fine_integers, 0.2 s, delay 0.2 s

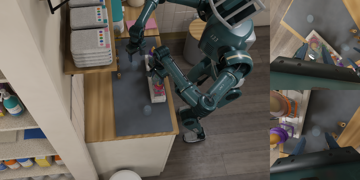R 511 -26 999, -1 0 -100, 84 54 -1, 66. L 422 196 1088, 1 1 -100, 52 -86 0, 47. Base. Camera 627 984 2290, -6 -52 -85, -100 9 1
51092,-2623,99900,-14963,-27519,59,6559,42215,19618,108824,-30242,-8438,-190,4722,0,0,0

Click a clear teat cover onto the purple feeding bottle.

52144,-3142,96688,-15478,-27319,-9,6559,40439,18482,108169,-30252,-8434,-72,3815,-11,-15,-1
